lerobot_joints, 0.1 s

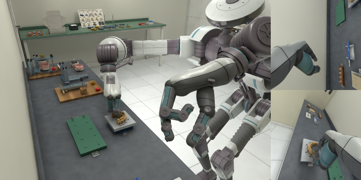R joints 121 40 -75 101 92 -65 -7, 764 -19 58, 1 0 -100, 40 92 0, 0, tips 24 45 133, 27 69 136, 9 55 82. L joints 145 72 -85 110 67 -61 -14, 806 422 264, 54 46 -70, -71 70 -8, 10, tips 21 -36 153, 23 -80 155, 9 -55 93. Torso joints 268. Base. Camera 1046 670 527, -43 -79 -44, -88 48 0
{"right_j1.pos": 121.4, "right_j2.pos": 39.8, "right_j3.pos": -75.0, "right_j4.pos": 100.8, "right_j5.pos": 91.9, "right_j6.pos": -65.0, "right_j7.pos": -6.7, "right_grip.pos": 0, "right_thumb_x.pos": 24.1, "right_thumb_y.pos": 45.0, "right_thumb_z.pos": 133.0, "right_index_x.pos": 27.2, "right_index_y.pos": 68.9, "right_index_z.pos": 135.6, "right_middle_x.pos": 8.9, "right_middle_y.pos": 54.6, "right_middle_z.pos": 81.5, "left_j1.pos": 145.1, "left_j2.pos": 71.7, "left_j3.pos": -85.3, "left_j4.pos": 109.7, "left_j5.pos": 67.0, "left_j6.pos": -60.9, "left_j7.pos": -14.4, "left_grip.pos": 9, "left_thumb_x.pos": 21.5, "left_thumb_y.pos": -36.4, "left_thumb_z.pos": 153.5, "left_index_x.pos": 23.3, "left_index_y.pos": -79.6, "left_index_z.pos": 154.6, "left_middle_x.pos": 8.7, "left_middle_y.pos": -54.6, "left_middle_z.pos": 92.8, "t1.pos": 267.8, "forward.pos": 0.0, "left.pos": 0.0, "turn_left.pos": 0.0}

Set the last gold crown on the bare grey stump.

{"right_j1.pos": 121.3, "right_j2.pos": 39.9, "right_j3.pos": -75.0, "right_j4.pos": 100.8, "right_j5.pos": 91.8, "right_j6.pos": -64.9, "right_j7.pos": -6.7, "right_grip.pos": 0, "right_thumb_x.pos": 24.3, "right_thumb_y.pos": 47.8, "right_thumb_z.pos": 131.9, "right_index_x.pos": 27.2, "right_index_y.pos": 66.7, "right_index_z.pos": 134.2, "right_middle_x.pos": 8.9, "right_middle_y.pos": 54.2, "right_middle_z.pos": 82.2, "left_j1.pos": 145.1, "left_j2.pos": 71.7, "left_j3.pos": -85.3, "left_j4.pos": 109.7, "left_j5.pos": 67.0, "left_j6.pos": -60.9, "left_j7.pos": -14.5, "left_grip.pos": 8, "left_thumb_x.pos": 21.6, "left_thumb_y.pos": -36.5, "left_thumb_z.pos": 153.5, "left_index_x.pos": 23.2, "left_index_y.pos": -79.4, "left_index_z.pos": 154.6, "left_middle_x.pos": 8.7, "left_middle_y.pos": -54.5, "left_middle_z.pos": 92.8, "t1.pos": 267.7, "forward.pos": 0.1, "left.pos": 0.1, "turn_left.pos": 0.0}
